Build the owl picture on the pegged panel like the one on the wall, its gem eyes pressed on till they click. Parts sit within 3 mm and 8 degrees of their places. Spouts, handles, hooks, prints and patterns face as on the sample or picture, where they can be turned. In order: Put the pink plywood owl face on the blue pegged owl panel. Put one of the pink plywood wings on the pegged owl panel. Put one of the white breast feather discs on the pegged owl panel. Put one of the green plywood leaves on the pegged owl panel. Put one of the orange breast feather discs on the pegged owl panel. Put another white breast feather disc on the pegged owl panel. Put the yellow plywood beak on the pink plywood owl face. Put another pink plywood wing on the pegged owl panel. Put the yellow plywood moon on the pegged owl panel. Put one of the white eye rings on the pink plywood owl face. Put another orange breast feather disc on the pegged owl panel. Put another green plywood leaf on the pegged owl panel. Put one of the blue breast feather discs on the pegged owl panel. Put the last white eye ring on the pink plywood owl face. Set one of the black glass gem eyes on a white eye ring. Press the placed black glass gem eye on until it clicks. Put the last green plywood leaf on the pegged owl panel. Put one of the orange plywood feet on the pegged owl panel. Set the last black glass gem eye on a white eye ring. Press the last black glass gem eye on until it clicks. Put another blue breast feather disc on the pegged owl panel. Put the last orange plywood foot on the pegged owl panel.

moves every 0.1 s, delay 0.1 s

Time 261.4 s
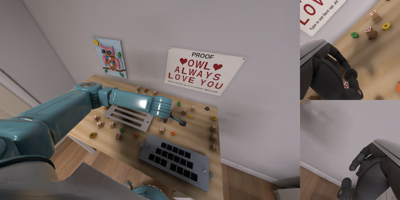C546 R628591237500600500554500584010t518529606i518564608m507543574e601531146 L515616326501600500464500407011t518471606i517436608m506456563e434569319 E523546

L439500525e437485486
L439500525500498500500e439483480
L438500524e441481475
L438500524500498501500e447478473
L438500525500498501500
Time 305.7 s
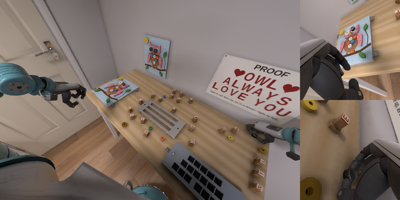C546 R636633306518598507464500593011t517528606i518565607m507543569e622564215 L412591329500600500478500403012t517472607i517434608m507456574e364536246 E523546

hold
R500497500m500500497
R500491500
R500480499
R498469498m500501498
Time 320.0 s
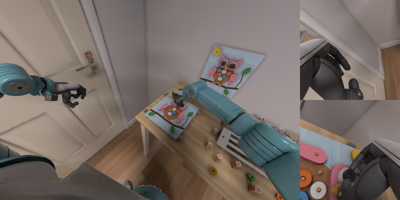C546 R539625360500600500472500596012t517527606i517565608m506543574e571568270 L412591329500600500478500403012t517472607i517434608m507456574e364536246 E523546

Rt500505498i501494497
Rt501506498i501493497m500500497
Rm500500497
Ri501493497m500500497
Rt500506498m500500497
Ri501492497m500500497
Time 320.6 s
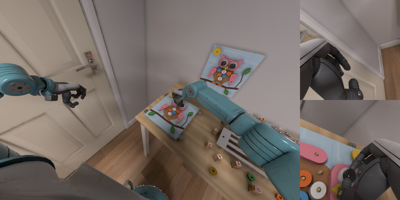C546 R539625360500600500472500596010t518529606i518564607m506543568e571568270 L412591329500600500478500403012t517472607i517434608m507456574e364536246 E523546

R500499500m500500497
R500498500m500500497
R500497500
hold
Rm500501498
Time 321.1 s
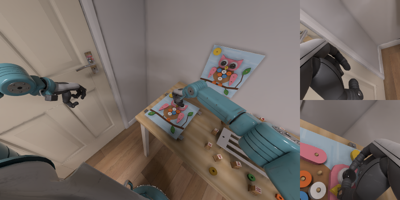C546 R539625360500600500472500596010t517529607i518564608m506543564e571568269 L412591329500600500478500403012t517472607i517434608m507456574e364536246 E523546

hold
hold
E492500
E469500
E436500
E404500
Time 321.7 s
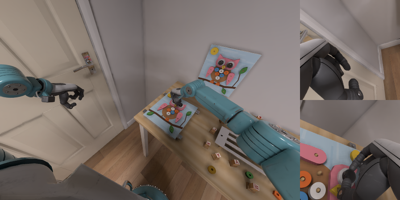C546 R534625361500600500468500595010t517529607i518564608m506544563e569568272 L408591326500600500482500402012t517472607i517434608m507456574e364536241 E521546

E384500
E381500
E396500
E426500
hold
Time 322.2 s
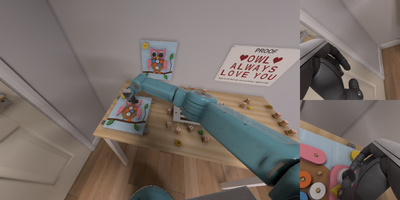C546 R455624360500600500422500563010t517529607i518564608m506544563e533568305 L368591263500600500537500407012t517472607i517434608m507456574e377536167 E488546

hold
hold
hold
hold
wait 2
R500499501t500503498i500496498
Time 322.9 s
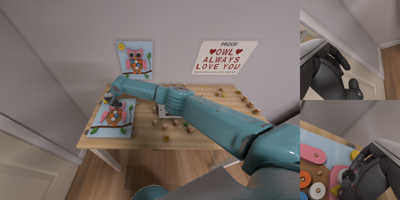C546 R436624353500600500414500551010t517529607i518564608m506544563e522568309 L364591244500600500550500414012t517472607i517434608m507456574e386536151 E480546

Rt500499500i500499500
R500497501i500501500
R501495500t500498500i500502500
R501489500t500497500i500503499
R504483501t499497500i499504500m500500501
R517483507t499497500i499504500m500499505
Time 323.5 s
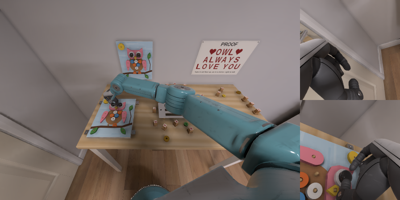C546 R437621353500600501414500551014t518526607i518566608m506544563e522567310 L364591244500600500550500414012t517472607i517434608m507456574e386536151 E480546

R534488513m500498507e535496515
R549494519m500499508e547499515
R557498521m500500506e551501512
R560500523m500501504
R560500523m500501503
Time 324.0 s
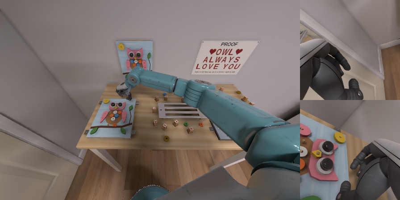C546 R459616362500600501414500551018t517524607i517569608m506543572e541565316 L364591244500600500550500414012t517472607i517434608m507456574e386536151 E480546

R560500523
R560500523
R560501523
R559500523e534495496
R560500523e530494495
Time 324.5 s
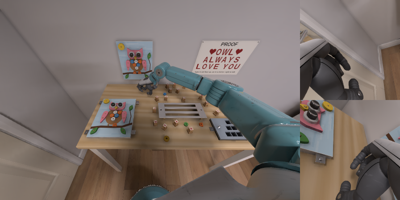C546 R491616374500600501414500551018t517524607i517569608m506544574e564566316 L364591244500600500550500414012t517472607i517434608m507456574e386536151 E480546

R560500524e525495495
R558501523
R554502521
R542506516
R529511511
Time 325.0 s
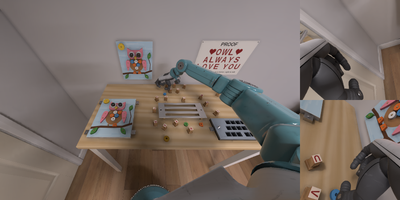C546 R521617386500600500414500551018t517524607i517569608m506544574e577564314 L364591244500600500550500413012t517472607i517434608m507456574e386536151 E480546

R514512506
R504510502
hold
hold
hold
